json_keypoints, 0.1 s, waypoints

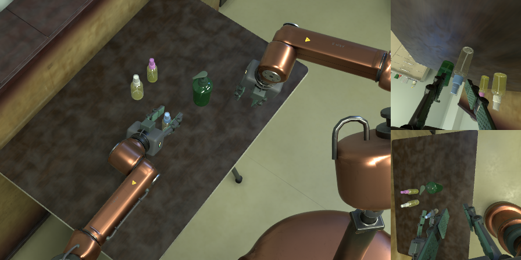R 612 79 1030, 21 12 -97, -44 -87 -20, 40. L 682 289 841, 69 -54 -49, 56 82 -11, 51. Camera -237 411 2587, 44 -10 -89, -14 -99 4
{"right": {"points": [586.3, 64.6, 1146.6, 625.3, 105.1, 1036.4, 598.8, 52.5, 1024.2]}, "left": {"points": [600.0, 353.1, 900.4, 702.4, 318.0, 837.6, 662.5, 259.9, 845.1]}}

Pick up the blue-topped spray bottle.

{"right": {"points": [586.4, 64.6, 1146.7, 624.9, 105.5, 1036.4, 598.9, 52.6, 1024.2]}, "left": {"points": [595.8, 356.2, 872.8, 698.1, 321.3, 809.7, 658.7, 262.9, 818.0]}}
